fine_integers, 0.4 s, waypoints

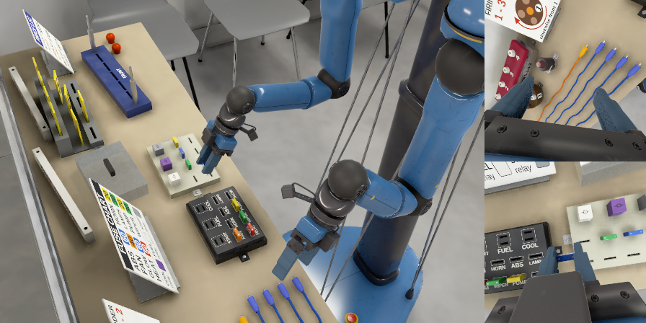R 457 -195 109, 48 -1 -88, -1 -100 1, 28. L 459 271 255, 50 7 -87, -81 -33 -49, 94. Base. Camera 846 779 1216, -32 -61 -72, -89 45 1
45715,-19501,10868,30370,-119,7740,2779,45919,27059,25538,-22437,15652,-5399,9400,0,0,0

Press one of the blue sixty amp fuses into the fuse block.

42577,-12912,9940,30411,-100,7745,1970,45893,27070,25555,-22437,15652,-5406,9400,19,13,3
